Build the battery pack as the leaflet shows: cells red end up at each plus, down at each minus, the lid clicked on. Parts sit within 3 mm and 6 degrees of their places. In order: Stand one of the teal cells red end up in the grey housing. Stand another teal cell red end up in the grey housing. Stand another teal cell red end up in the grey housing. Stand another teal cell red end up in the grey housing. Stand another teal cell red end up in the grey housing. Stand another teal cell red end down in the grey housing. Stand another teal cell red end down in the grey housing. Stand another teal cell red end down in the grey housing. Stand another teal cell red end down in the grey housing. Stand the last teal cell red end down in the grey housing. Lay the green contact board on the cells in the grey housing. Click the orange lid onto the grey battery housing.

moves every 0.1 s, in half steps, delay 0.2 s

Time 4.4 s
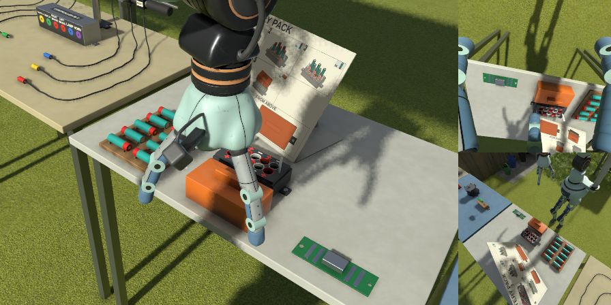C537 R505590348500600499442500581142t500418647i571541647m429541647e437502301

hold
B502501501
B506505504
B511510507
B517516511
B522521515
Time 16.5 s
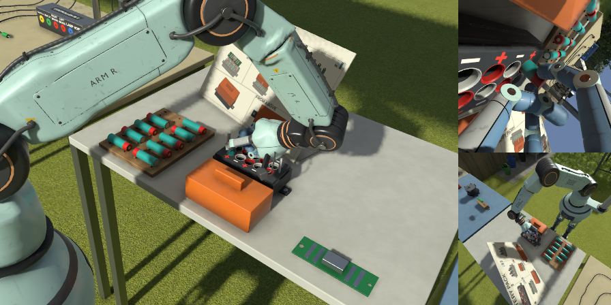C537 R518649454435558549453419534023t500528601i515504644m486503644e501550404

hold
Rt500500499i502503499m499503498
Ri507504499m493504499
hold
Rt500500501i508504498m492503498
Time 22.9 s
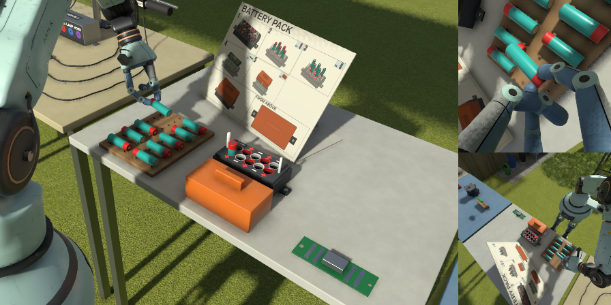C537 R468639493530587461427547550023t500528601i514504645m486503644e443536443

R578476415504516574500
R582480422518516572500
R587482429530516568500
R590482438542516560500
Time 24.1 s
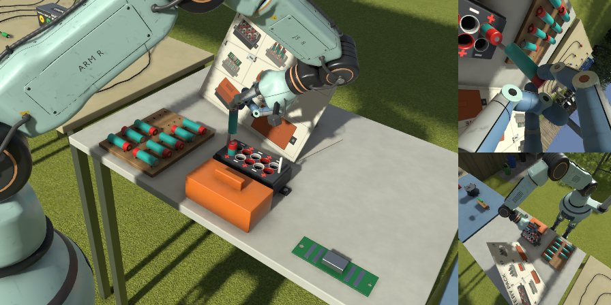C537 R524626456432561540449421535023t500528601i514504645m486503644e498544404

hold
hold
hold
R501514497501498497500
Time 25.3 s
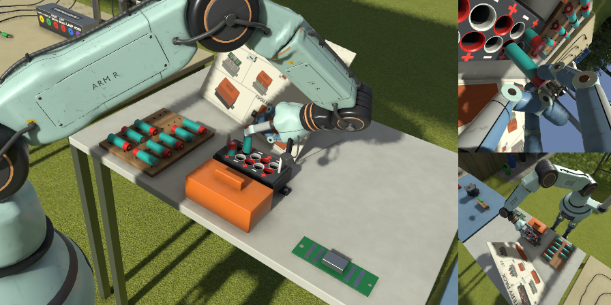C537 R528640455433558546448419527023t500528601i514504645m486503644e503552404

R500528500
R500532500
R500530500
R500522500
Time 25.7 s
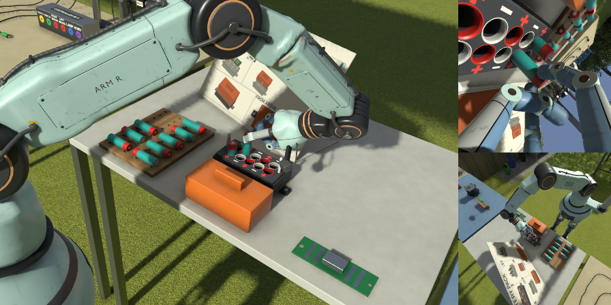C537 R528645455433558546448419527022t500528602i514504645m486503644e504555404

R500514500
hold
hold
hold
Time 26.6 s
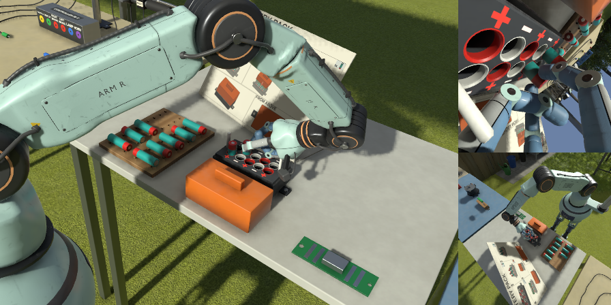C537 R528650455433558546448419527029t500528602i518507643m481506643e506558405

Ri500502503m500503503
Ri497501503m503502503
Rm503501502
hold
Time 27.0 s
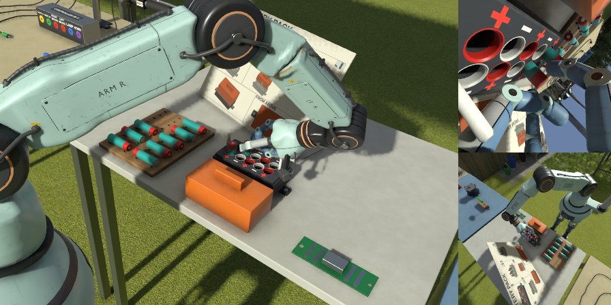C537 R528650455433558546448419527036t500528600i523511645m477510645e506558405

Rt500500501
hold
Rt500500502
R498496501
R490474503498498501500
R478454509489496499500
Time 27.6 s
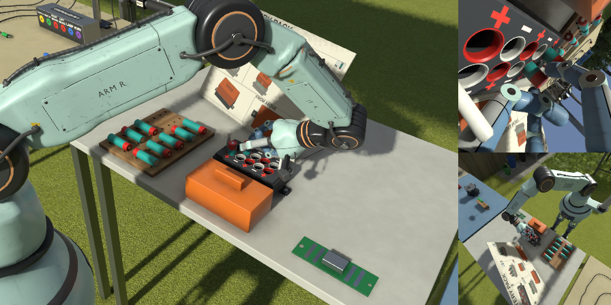C537 R528650455433558546448419527034t500528602i520511646m480511647e505558405

R444458522462494493500
R413474536435490487500
R403488537424490478500
R409496531425494467500
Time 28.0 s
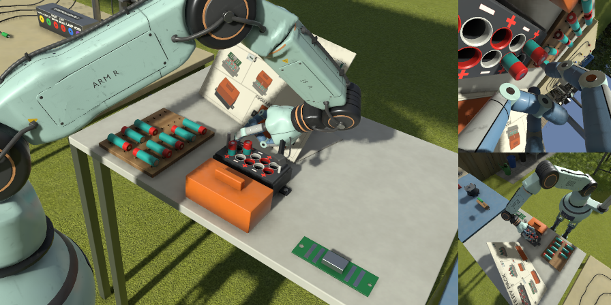C537 R519642458434568532445427540034t500528602i520511646m480511647e495545412

R414498521430496457500
R412498515438498448500
R409498510447498439500
R409500504458496434500
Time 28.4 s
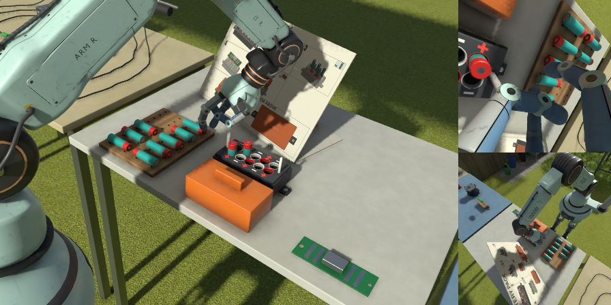C537 R500642462455588485429475566034t500528602i520511646m480511647e474534424

R408500495473492433500
R405502490485488433500
R397506484497482438500
R394514483506476446500
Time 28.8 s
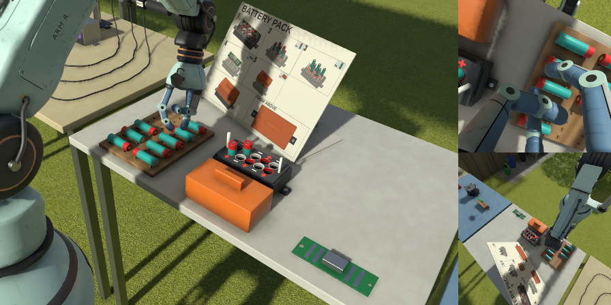C537 R481642462502592460427529562034t500528602i520511646m480511647e452524428

R418528486508478464500
R447538492505486482500
R476528497501492491500
hold
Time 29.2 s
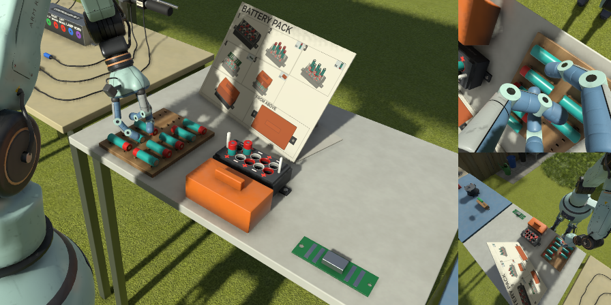C537 R464645459538586466432551553034t500528602i520511646m480511647e438521429

hold
R500500500
R500504500
R500516500501502502500
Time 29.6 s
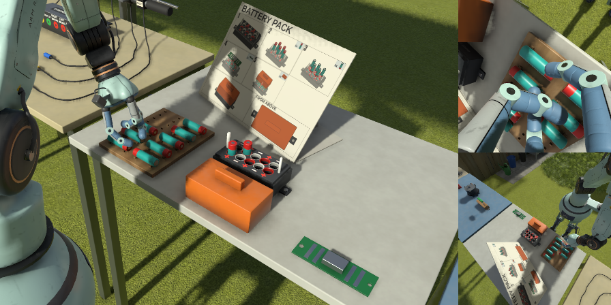C537 R461649459543585468432553551034t500528602i520511646m480511647e436523432

R501528497
R501532497
R500530500
R498524501
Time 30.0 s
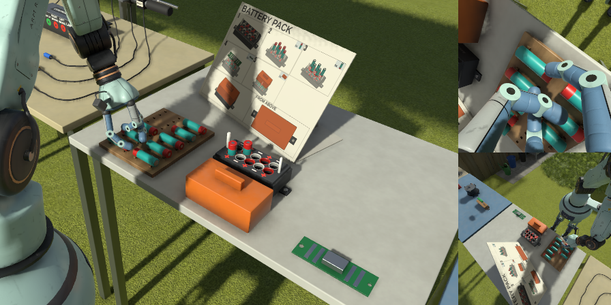C537 R461653458542585468432553552034t500528602i520511646m480511647e436525435

R500516500
R500508500
hold
hold
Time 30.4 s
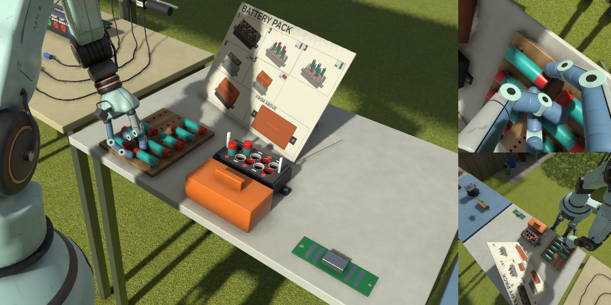C537 R461658459542585468432553552034t500528602i520511646m480511647e436528437

R500500500i491496500m509496500
Ri485492493m516492493
Ri484491492m516491492
Ri484492491m516492491
Ri483495490m517494490
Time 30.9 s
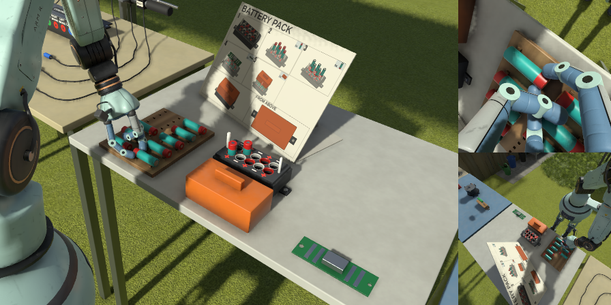C537 R461658459542585468432552552025t500528602i515507645m484507646e436528437

Ri482497490m519498490
Ri482498491
hold
Rt500500499
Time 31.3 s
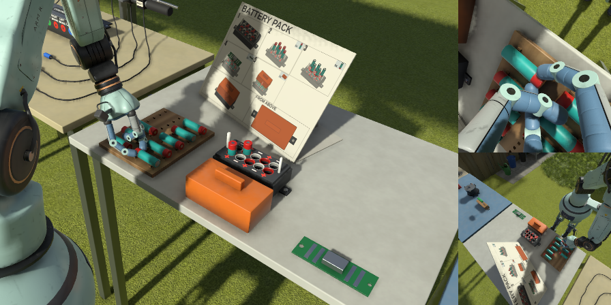C537 R461658459541585468432552552023t500528602i514503644m485504644e436528437

hold
hold
R502474499503502501500
R506446498508508504500
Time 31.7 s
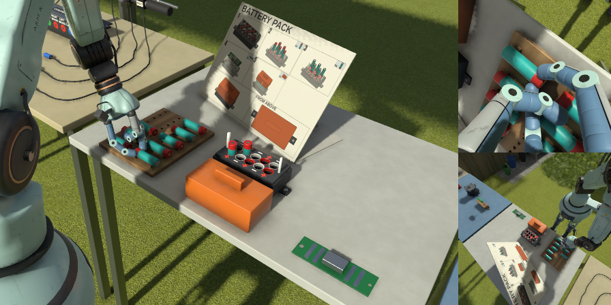C537 R461658459541585468432552552023t500528601i514504644m485504644e436528437

R520434496523526512500
R532432494538544522500
R543442491545554524500
R549454491545558522500
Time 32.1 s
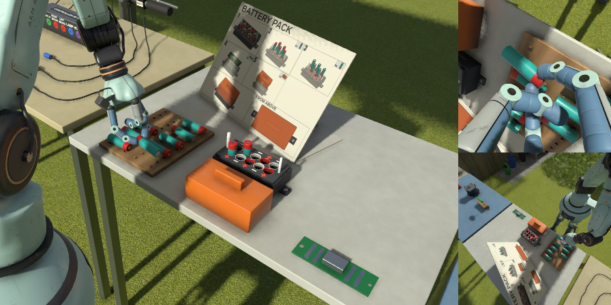C537 R464645458528593476440536571023t500528601i514504644m486504644e441516422

R554462491546560519500
R555468489547562515500
R557474488547564508500
R559478488545564503500
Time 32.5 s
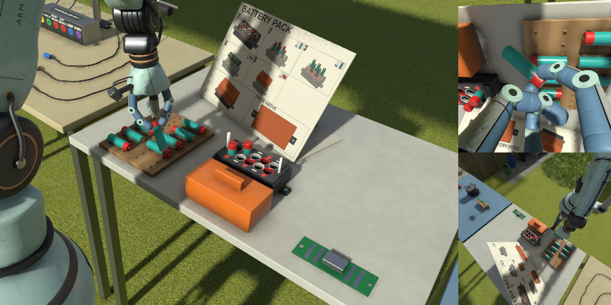C537 R475637457509600503477499597023t500528601i514504644m486504644e445507404

R561482487542564495500
R563484486541564491500
R563486488540566487500
R567488487541566485500
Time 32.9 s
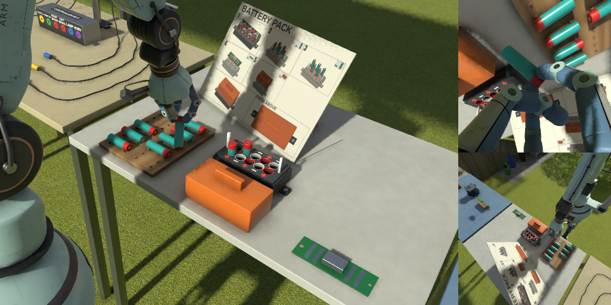C537 R488632455519594530524466591023t500528601i514504644m486504644e444504395

R570488489541564485500
R575488487541564483500
R581488489539564477500
R587490489533566471500
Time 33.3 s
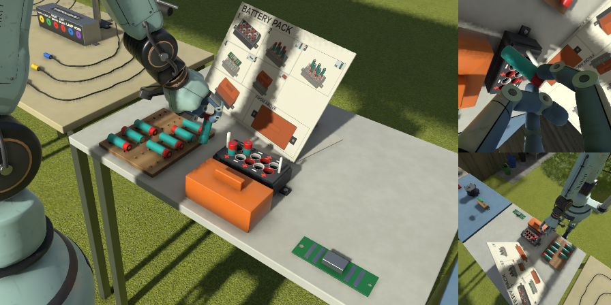C537 R505629453547579540556438555023t500528602i514504644m486504644e446504395

R598494490521566466500
R600502492510564465500
R576520495502548472500
R546532498497530484500
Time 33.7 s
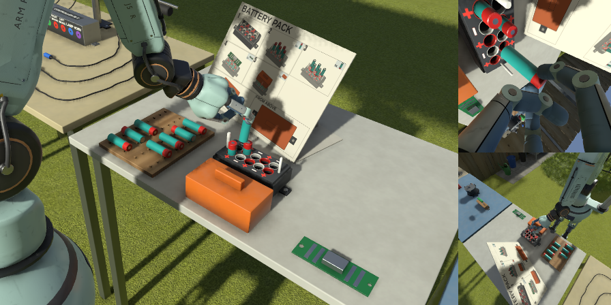C537 R527627449579558521556418515023t500528601i514504644m486504644e454511407

R520524502498514492500
hold
R499502503
R499502503500500500500
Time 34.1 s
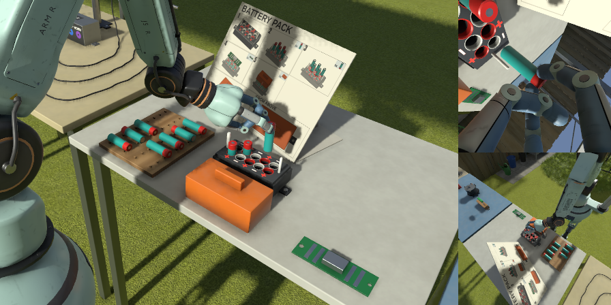C537 R533631448585551509551414508023t500528601i514504644m486504644e460518416

hold
hold
R499502503507504502500
R499506504512508505500
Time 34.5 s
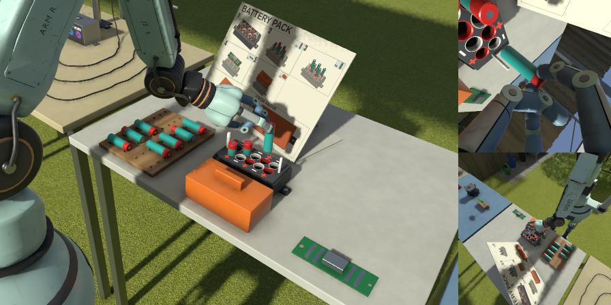C537 R533631448585551509551414508023t500528601i514504644m486504644e460518416

R499514503509506503500
R500524500
R500530500
R501530502
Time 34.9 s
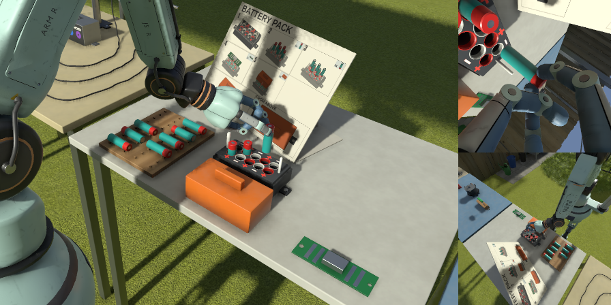C537 R533634449585553508553415501023t500528601i514504644m486504644e461520418

R501524502
R500518500
R500516500
R500518500
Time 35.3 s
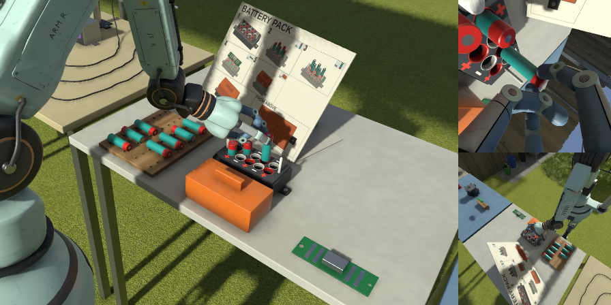C537 R533640449585553508553415501023t500528602i514504644m486504644e464524421

R500524500
R500528500
R500532500
R500532500
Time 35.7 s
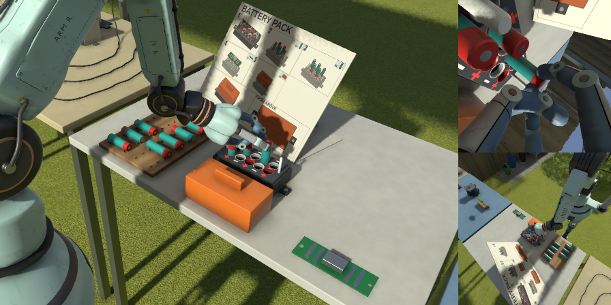C537 R533644449585553508553415501023t500528601i514503644m486504644e465527424

R500522500
R500512500
hold
hold
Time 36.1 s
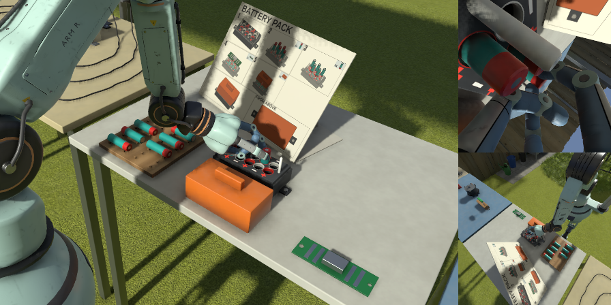C537 R533650449585553508553415501023t500528601i514503644m486504644e468532428

R500500500
hold
Rt500500499i501503499m499503499
Ri507504499m493504499
hold
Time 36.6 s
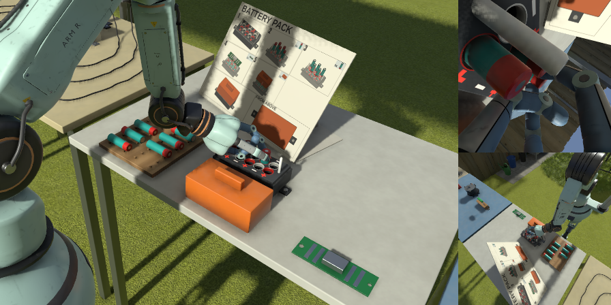C537 R533650449585553508553415501023t500528601i515504644m485504644e468532428

Ri508504498m492504498
Rt500500501i505504501m495504501
Rt500500502i501503503m499503503
Ri498502503m502502503
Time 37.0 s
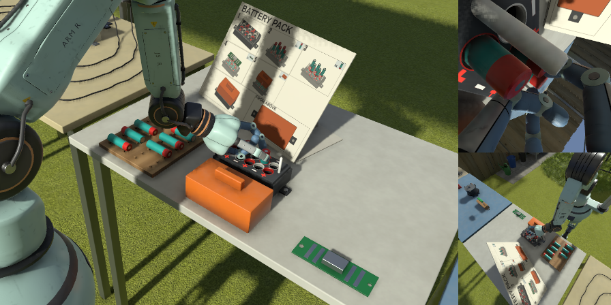C537 R533650449585553508553415501035t500528601i522508642m478509642e468532428

Ri497502503m503501503
hold
hold
Rm501500500
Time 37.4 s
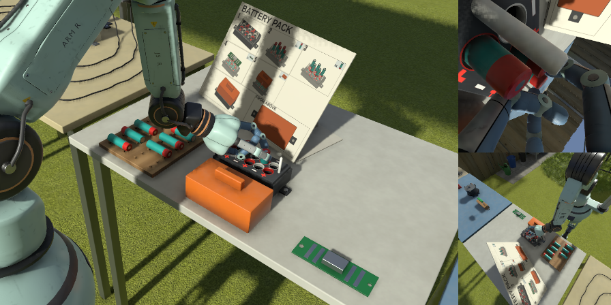C537 R533650449585553508553415501035t500528602i521511646m479511646e468532428

hold
hold
R489476504501498502500
R472452511500492506500
R438454522500470521500
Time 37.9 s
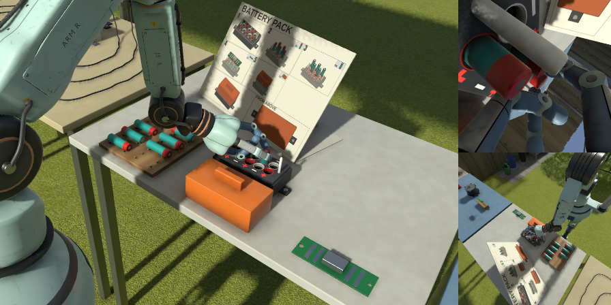C537 R533650449584553509553415501034t500528603i520512647m480511647e468532428

R408468533497448537500
R398482536490438543500
R401490538482432541500
R410496535472430536500
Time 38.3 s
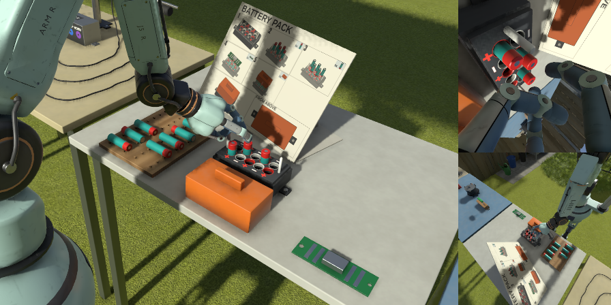C537 R514641457564570532567429523034t500528602i520512647m480511647e457515413

R420498532465430528500
R424498532462428525500
R426498532461428523500
R429496533462426518500
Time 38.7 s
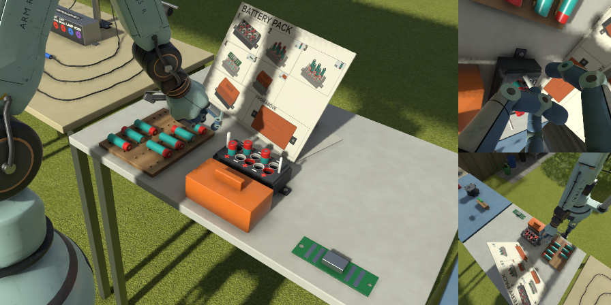C537 R495641464527589536555455570034t500528602i520512647m480511647e452510406

R429496535463426516500
R433500534459426511500
R436502531457428503500
R436502529456430495500
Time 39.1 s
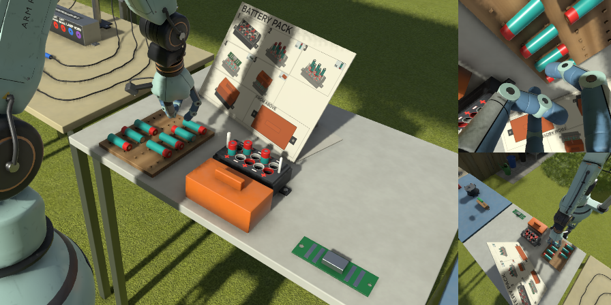C537 R481641469504598519517481597034t500528602i520512647m480511647e451511409

R434502529455432489500
R432506530455434483500
R430510530455436478500
R425514530456438472500
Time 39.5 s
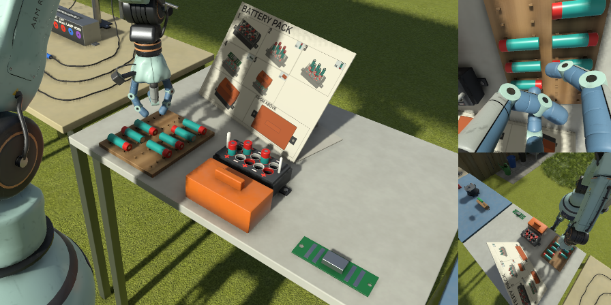C537 R465641475511598483460520590034t500528602i520512647m480511647e445519425

R425522528459442469500
R440534523467456475500
R461540515478472482500
R483526505489486491500
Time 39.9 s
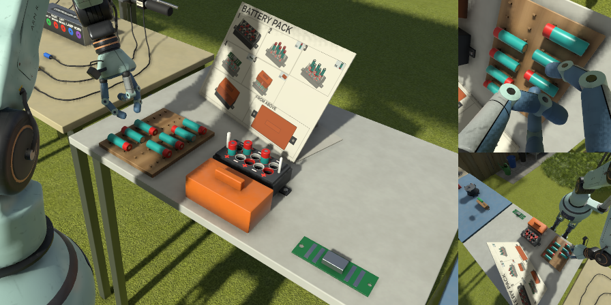C537 R451645481541585466437553556034t500528602i520512647m480511647e431531440

hold
hold
hold
R501518502
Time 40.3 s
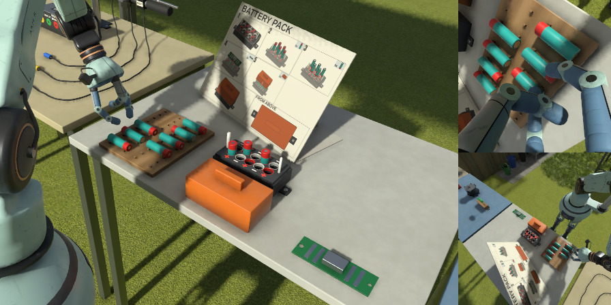C537 R449649481547581464435559549034t500528602i520512647m480511647e428535444

R501532504
R501536504
R500530500
R501524497
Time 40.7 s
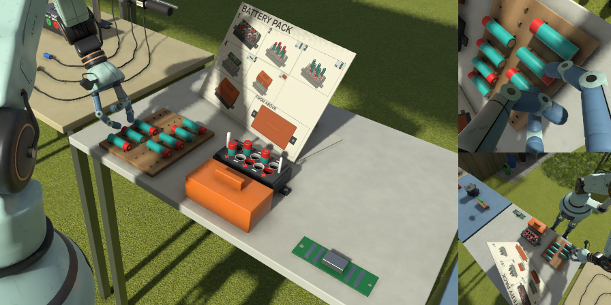C537 R449653482546581464436558549034t500528602i520512647m480511647e428537446

R500516500502500499500
R500508500
hold
hold
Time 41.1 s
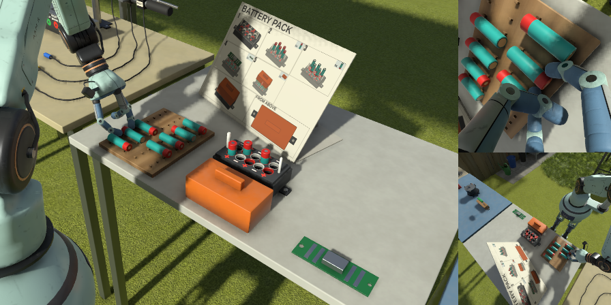C537 R449658482547581465436558550034t500528602i520512647m480511647e428540448

R500500500
Ri492495500m508495500
Ri485491493m515491493
Ri484491492m516491492
Ri484492491m516492491
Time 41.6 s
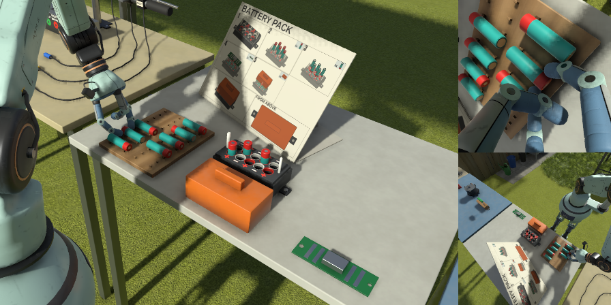C537 R449658482546581465436558550028t500528602i517509647m484508647e428540448

Ri482496491m518495491
Ri480499491m519498491
Ri481500491
hold
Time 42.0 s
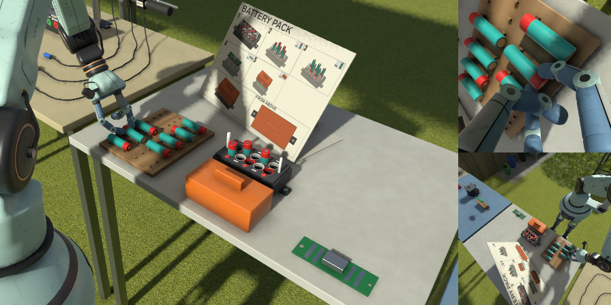C537 R449658482546581465436558550024t500528602i516504645m485504645e428540448

Ri481498491
hold
hold
hold
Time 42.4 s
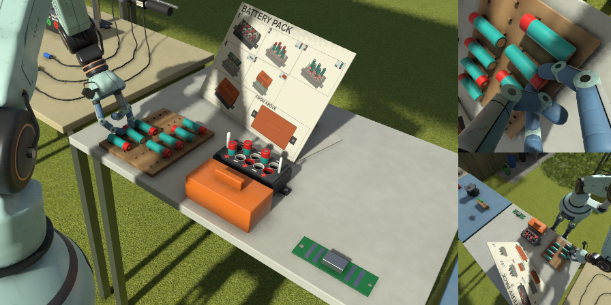C537 R449658482546581465436558550024t500528603i515505645m485504645e428540448

R510472497498502501500
R528446489497506505500
R567438473493516523500
R604444457489528543500
R625450450494532561500
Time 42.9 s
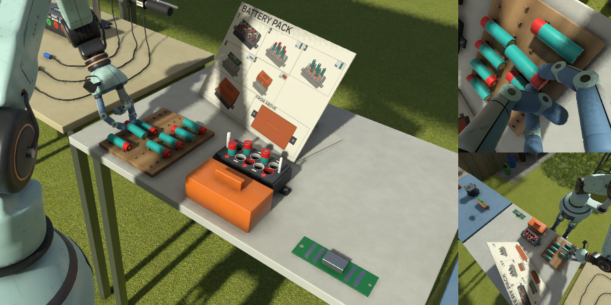C537 R452652481544582463436558550024t500528602i515505645m485504645e430537445

R625460450504532572500
R618466450518528576500
R612470450532524574500
R606472452548520565500
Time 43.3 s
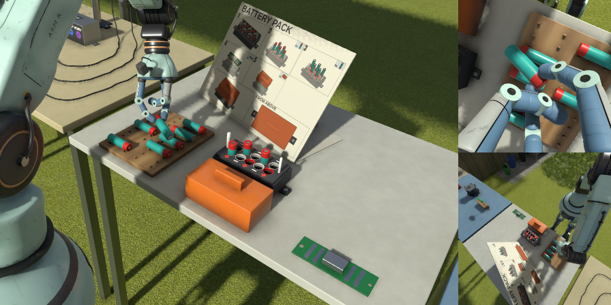C537 R478641469490590457429523567024t500528603i515505645m485504645e460531431

R604474450560518557500
R601474447569518545500
R603476447573520533500
R608476445577522520500
